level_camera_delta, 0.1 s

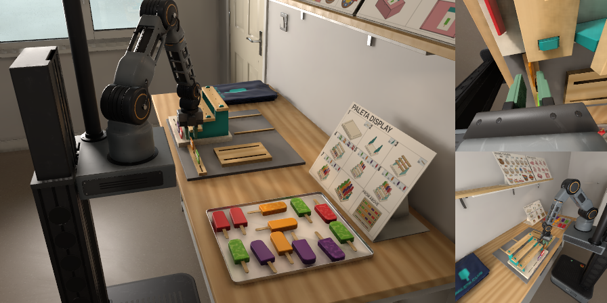R -155 693 1521, -1 100 0, 97 0 26, 22. Base. Camera 775, -1 45 89, 100 1 0

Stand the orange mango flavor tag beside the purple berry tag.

R501502500500500500500 B500500500
